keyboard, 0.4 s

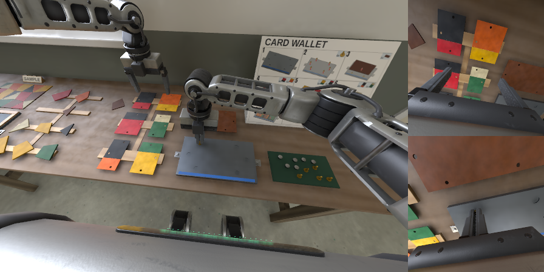R -14 403 276, -1 100 -9, 99 0 -10, 3. L -192 310 439, 0 100 0, 99 0 -11, 106. Base. Head 5 54. Camera 434, 0 81 59, 100 0 0

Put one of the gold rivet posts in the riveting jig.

R> f2 w2 i2 x3
